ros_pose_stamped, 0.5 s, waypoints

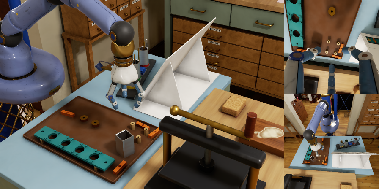R 638 -9 952, -2 0 -100, 33 95 -1, 63, tips 0 -39 147, 34 20 146, -34 19 147. Base. Camera 1264 -802 1660, -48 68 -56, 83 56 -3
pose: {position: {x: 0.6376, y: -0.0088, z: 0.9523}, orientation: {x: -0.166, y: -0.986, z: 0.001, w: 0.009}}
gripper: {position: 0.0625}
thumb: {thumb_x: 0.0000, thumb_y: -0.0394, thumb_z: 0.1468}
index: {index_x: 0.0340, index_y: 0.0199, index_z: 0.1464}
middle: {middle_x: -0.0338, middle_y: 0.0194, middle_z: 0.1469}
base: {forward: 0.0000, left: 0.0000, turn_left: 0.000}

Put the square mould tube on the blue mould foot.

pose: {position: {x: 0.6841, y: -0.0874, z: 0.9216}, orientation: {x: -0.166, y: -0.986, z: 0.002, w: 0.005}}
gripper: {position: 0.0624}
thumb: {thumb_x: 0.0000, thumb_y: -0.0393, thumb_z: 0.1470}
index: {index_x: 0.0339, index_y: 0.0199, index_z: 0.1467}
middle: {middle_x: -0.0337, middle_y: 0.0194, middle_z: 0.1470}
base: {forward: 0.0001, left: 0.0000, turn_left: 0.000}
